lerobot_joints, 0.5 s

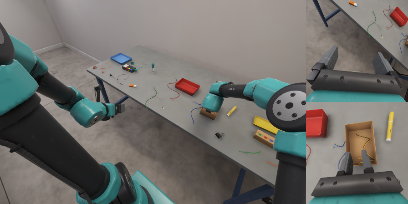R joints -28 57 84 93 -28 90, 701 115 897, 70 8 -71, 12 -99 0, 26. L joints 66 -12 147 112 27 38, 253 484 1010, 70 31 -64, 50 -86 13, 94. Camera 33 50 1503, 55 44 -72, 62 -78 0
{"right_j1.pos": -28.1, "right_j2.pos": 56.9, "right_j3.pos": 83.9, "right_j4.pos": 93.0, "right_j5.pos": -28.4, "right_j6.pos": 89.6, "right_grip.pos": 28, "left_j1.pos": 65.6, "left_j2.pos": -12.3, "left_j3.pos": 146.7, "left_j4.pos": 112.3, "left_j5.pos": 27.2, "left_j6.pos": 38.2, "left_grip.pos": 100}

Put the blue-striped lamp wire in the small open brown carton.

{"right_j1.pos": -34.5, "right_j2.pos": 65.2, "right_j3.pos": 69.4, "right_j4.pos": 105.6, "right_j5.pos": -47.1, "right_j6.pos": 93.3, "right_grip.pos": 28, "left_j1.pos": 65.6, "left_j2.pos": -12.3, "left_j3.pos": 146.7, "left_j4.pos": 112.3, "left_j5.pos": 27.2, "left_j6.pos": 38.2, "left_grip.pos": 100}
